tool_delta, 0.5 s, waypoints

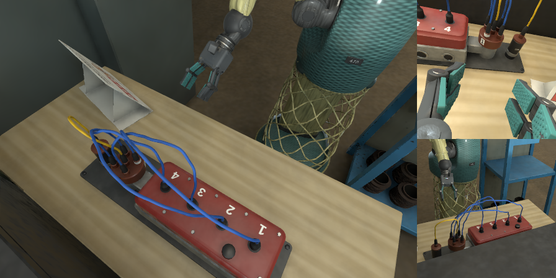R -36 486 547, -56 62 -55, -70 1 72, 70. Camera 1566, 1 81 59, 100 -1 0

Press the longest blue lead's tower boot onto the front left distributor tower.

R502499486498496500501
